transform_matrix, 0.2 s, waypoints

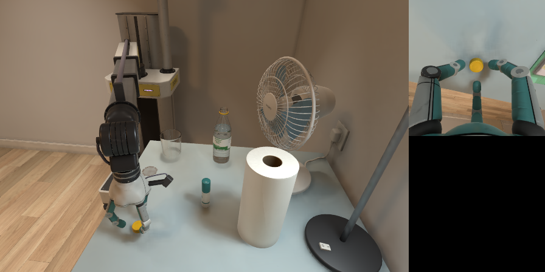R 851 308 784, 4 -1 -100, 99 -15 4, 50, tips 0 -33 147, 28 17 147, -28 16 147. Camera 1218 526 1279, -85 -9 -52, -12 99 1
matrix: 0.152 0.988 0.035 0.851 0.988 -0.152 -0.008 0.308 -0.002 0.036 -0.999 0.784; gripper: 0.050; thumb: 0.000 -0.033 0.147; index: 0.028 0.017 0.147; middle: -0.028 0.016 0.147

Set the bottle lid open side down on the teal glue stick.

matrix: 0.152 0.988 0.010 0.852 0.988 -0.152 -0.006 0.307 -0.005 0.011 -1.000 0.783; middle: -0.028 0.017 0.147
